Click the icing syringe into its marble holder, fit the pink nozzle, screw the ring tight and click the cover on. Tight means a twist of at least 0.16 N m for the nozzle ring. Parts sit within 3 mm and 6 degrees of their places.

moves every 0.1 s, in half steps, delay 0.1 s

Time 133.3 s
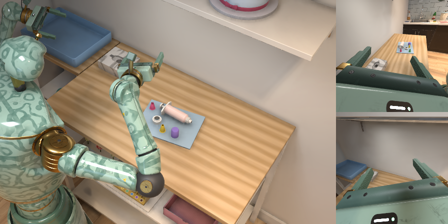C548 R481720517526511596594474478110e487764415 L386756604596518479474529408110e306807588

hold
B501497497
B504487490
B509474479
R507502493 B513462469
B515452461
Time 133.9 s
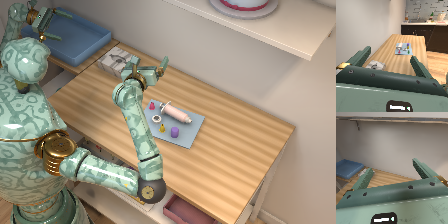C548 R491720505531511594592474472110e492764403 L401757597595518473469529409110e320807585

L503498497 B517445455
B518439451
B519438449
B518438450
R498498499 B517443453
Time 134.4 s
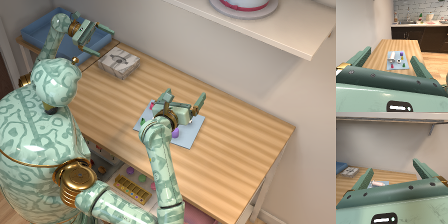C548 R521720462547511588586474457110e504764362 L448757568589519457454529416110e366807571

B515450460
B513460467
B510472477
B505485487
hold
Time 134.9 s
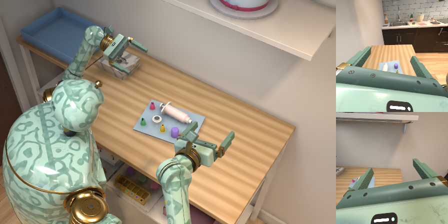C548 R535721433556511582581474448110e507764336 L474756546583519448445529422110e392807559

hold
hold
hold
hold
hold
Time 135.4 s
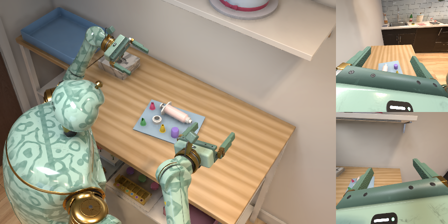C548 R535720434556511582581474448110e507764336 L474756547584519448445529422110e392807559

hold
hold
hold
hold
E502499
E518495
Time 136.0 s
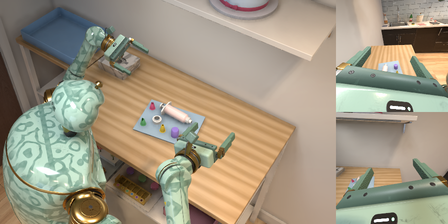C548 R534720434556511582581474448110e507764336 L473756547584518448445529422110e392807559

E548486
E582477
E609469
E620466
E612468
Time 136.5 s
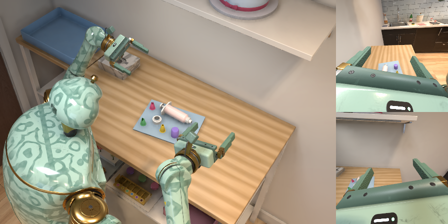C548 R534720434556511582581474448110e507764336 L473756547584518448445529422110e392807559

E586475
hold
hold
hold
hold
